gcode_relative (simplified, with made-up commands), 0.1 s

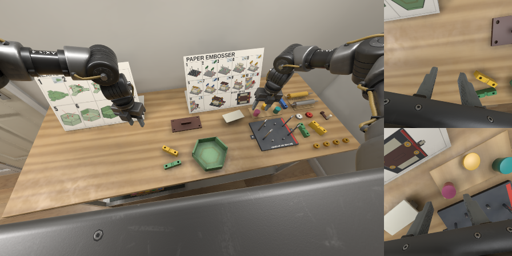R 569 -438 77, 0 1 -100, -19 -98 -1, 58. L 507 182 147, 0 0 -100, -31 -95 0, 40. Base. Camera 120 -10 678, 53 -7 -85, -14 -99 0

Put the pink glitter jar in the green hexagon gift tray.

T1 G91 G1 X0.0 Y0.0 Z0.0 A0.0 B0.0 C0.1 S57.5
T2 G91 G1 X-0.5 Y0.4 Z0.2
